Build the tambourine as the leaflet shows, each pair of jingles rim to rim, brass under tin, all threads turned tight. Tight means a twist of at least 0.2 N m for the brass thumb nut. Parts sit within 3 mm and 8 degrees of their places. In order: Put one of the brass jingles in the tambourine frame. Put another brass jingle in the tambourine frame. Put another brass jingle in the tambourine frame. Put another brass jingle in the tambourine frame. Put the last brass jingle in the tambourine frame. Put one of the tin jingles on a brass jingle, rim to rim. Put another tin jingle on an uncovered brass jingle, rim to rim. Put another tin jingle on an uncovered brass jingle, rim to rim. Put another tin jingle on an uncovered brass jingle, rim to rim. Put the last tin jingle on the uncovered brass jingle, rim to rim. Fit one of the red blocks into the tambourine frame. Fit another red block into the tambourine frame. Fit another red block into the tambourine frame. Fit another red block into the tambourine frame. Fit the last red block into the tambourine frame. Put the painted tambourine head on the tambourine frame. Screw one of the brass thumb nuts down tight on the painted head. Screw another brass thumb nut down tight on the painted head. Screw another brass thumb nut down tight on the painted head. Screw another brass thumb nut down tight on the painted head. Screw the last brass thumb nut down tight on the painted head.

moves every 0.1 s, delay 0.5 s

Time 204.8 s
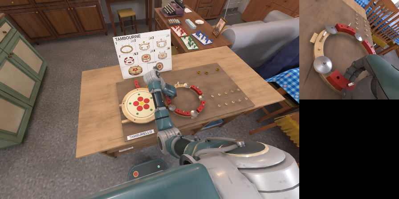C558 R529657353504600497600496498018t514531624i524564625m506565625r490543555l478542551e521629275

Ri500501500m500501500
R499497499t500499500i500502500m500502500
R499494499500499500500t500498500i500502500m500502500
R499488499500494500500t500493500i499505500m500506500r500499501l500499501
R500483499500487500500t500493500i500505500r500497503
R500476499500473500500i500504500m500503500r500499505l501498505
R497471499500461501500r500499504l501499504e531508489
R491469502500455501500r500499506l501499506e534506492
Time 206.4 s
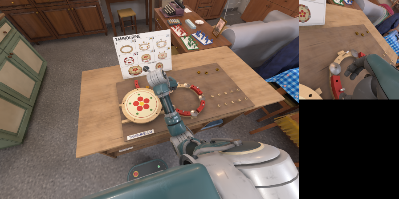C558 R523639356504600500570497571036t514521624i524572625m506572625r490540565l479539559e536632273

R466486518500453501500
R466486519499453501500
R466486519499454501500
R466486519499454502500
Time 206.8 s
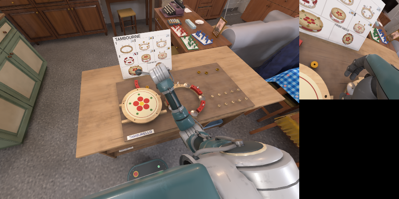C558 R508633364503600501506499600036t514521624i524572625m506572625r490540566l478539560e548627282

R465486518500454502500
R466487517500454501500
R468488516499453501500
R473489514499453501500
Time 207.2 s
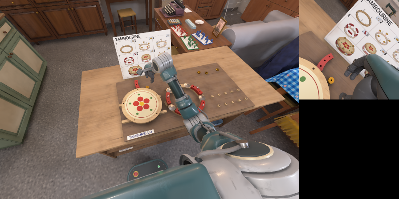C558 R495629371502600501444500583036t514521624i524572625m506572625r490540566l478539560e550618295

R478491511500455501500
R485494507500466500500
R490495504500478500500
R495497501500489500500
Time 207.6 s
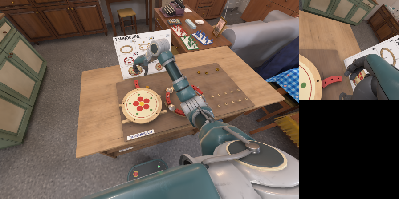C558 R483625378501600501409501541036t514521624i524572625m506572625r490540566l478539560e545608306

hold
R499500498
hold
hold
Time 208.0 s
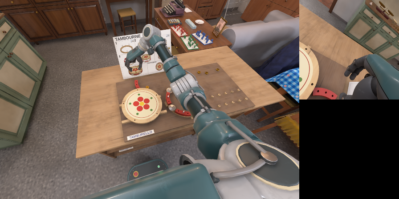C558 R474622382501600500402501482036t514521624i524572625m506572625r490540566l478539560e532589319

hold
hold
R500504498e498504500
R500511498e498511500
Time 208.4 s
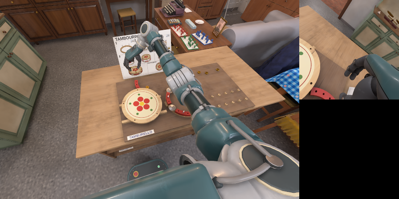C558 R473621383501600500404501473036t514521624i524572625m506572625r490540566l478539560e529585321

R499520498e498519500
R499525499e498522500
R500530498e498525500
R500528498e499524500
R500526498e499523500
R499522499501500500500e499521501
